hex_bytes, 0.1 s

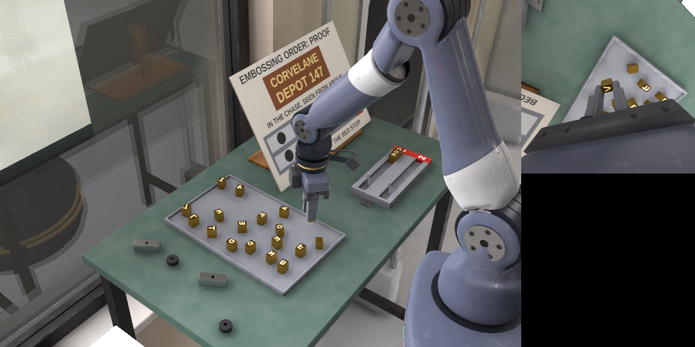R 94 811 952, -1 100 0, 17 0 -99, 19. Base. Camera 874, -1 60 80, 100 2 0

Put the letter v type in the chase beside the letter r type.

92473C7E48027F8737DE2800800800
